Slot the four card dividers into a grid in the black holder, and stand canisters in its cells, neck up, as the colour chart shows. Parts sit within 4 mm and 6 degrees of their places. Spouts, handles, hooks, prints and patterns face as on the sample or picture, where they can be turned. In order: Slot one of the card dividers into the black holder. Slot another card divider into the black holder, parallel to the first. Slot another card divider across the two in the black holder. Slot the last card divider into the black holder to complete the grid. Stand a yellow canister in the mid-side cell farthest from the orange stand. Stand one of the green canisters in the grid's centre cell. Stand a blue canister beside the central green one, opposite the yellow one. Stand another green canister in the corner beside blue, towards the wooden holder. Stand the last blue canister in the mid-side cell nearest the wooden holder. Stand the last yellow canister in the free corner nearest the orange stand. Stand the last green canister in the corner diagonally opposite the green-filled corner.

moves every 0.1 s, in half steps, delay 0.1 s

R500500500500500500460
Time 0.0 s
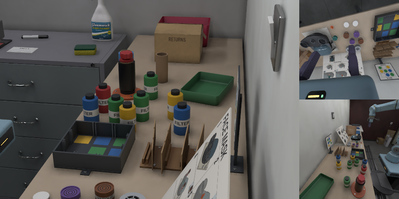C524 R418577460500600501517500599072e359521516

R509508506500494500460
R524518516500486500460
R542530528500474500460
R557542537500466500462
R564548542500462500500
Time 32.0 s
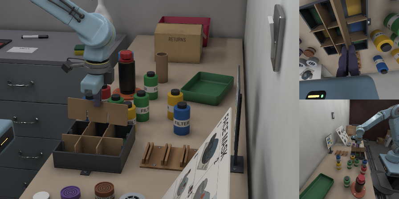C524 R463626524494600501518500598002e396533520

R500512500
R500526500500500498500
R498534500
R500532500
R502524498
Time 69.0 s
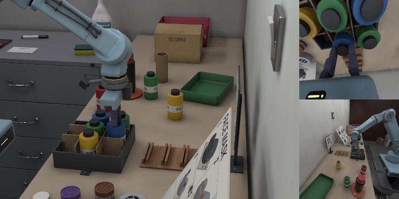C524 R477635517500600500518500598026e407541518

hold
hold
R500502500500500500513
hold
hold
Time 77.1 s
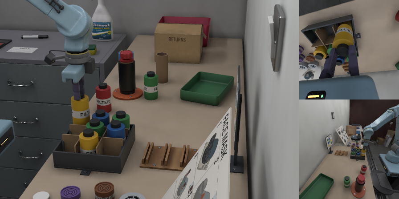C524 R450627537500600500517500599026e385527530

R500550500
R500536500
R500524500
R500510500
hold
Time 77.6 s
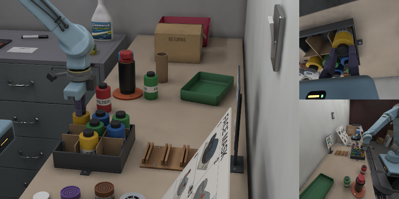C524 R450636537500600500517500599026e391529530

hold
R500500500500500500512
hold
hold
hold
R500490502
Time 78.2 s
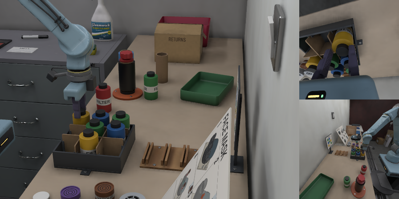C524 R450636537500600500517500599039e391529530

R500472502
R504460507500502500500
R509464516500504500500
R524476538500510500500
R543488563500518500500
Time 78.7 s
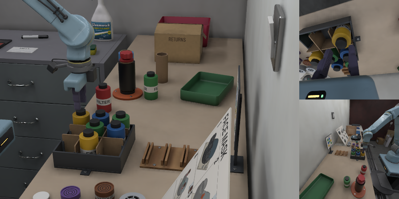C524 R452629539500600500520500598039e388528531

R558496582500522500500
R563500589500524500500
R564502593502524500500
R563504591502524500500
R563504589500524500500
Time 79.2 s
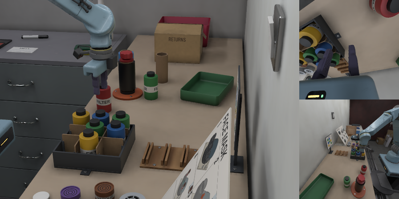C524 R467628562500600500540500592039e402536542

R563504589500524500500
R563504589502524500500
R565502591502524498500
R563504591500524500500
R563504589500524500500
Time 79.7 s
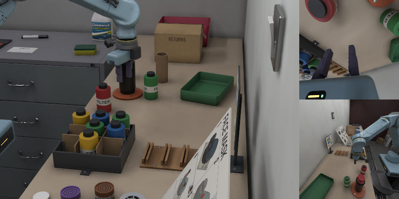C524 R485629587500600500560500580039e416551558

R560504582502522498500
R551502571502518498500
R546500564500516500500
R542502555500516500500
R534502546502512498500
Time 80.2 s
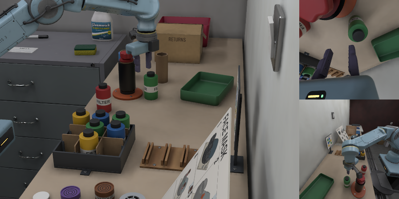C524 R498629605499600499573501569039e425569570

R522500530502508498500
R511500512
R502500502
hold
hold
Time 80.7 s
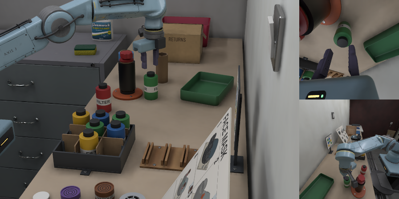C524 R503630612500600500577500564039e430582575

R502510500
R502526500
R500536500
R497534496
R497522496
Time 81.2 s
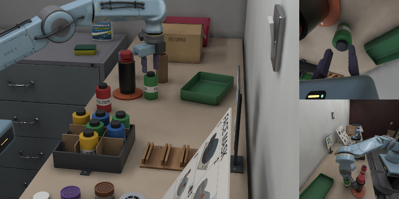C524 R503635612500600500577500564039e430582575

R498510498
hold
hold
R500500500500500500461
hold
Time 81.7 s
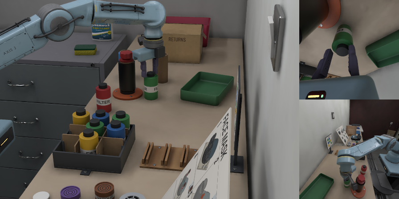C524 R502638612500600500577500564038e429581575

hold
hold
hold
R500490498
R499472496
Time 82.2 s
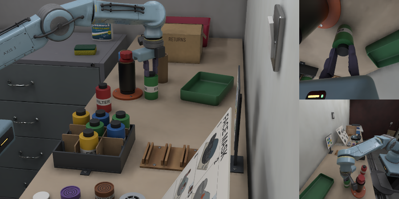C524 R502638612500600500577500564026e429581575

R493442487
R487416476
R478404462
R471414447
R464430432
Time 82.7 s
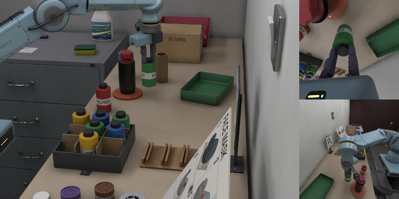C524 R499619605500600500577500564026e423566569

R457444417
R453464412e448414437
R450480406
R448492403
R448498404
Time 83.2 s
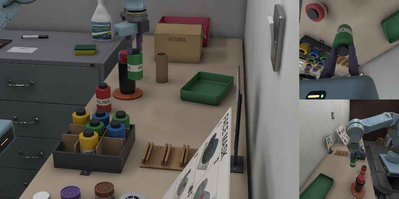C524 R488609584500600500577499564026e412547556

R450498404
R449498402
R448498403
R448500403
R450500404
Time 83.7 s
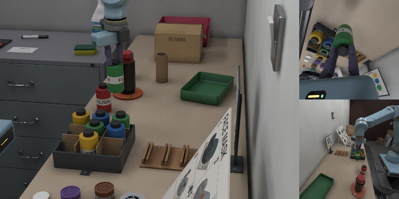C524 R474608558500600501577499564026e397533542

R450500404
R449498402
R450498404
R449500402498500500500
R447500401
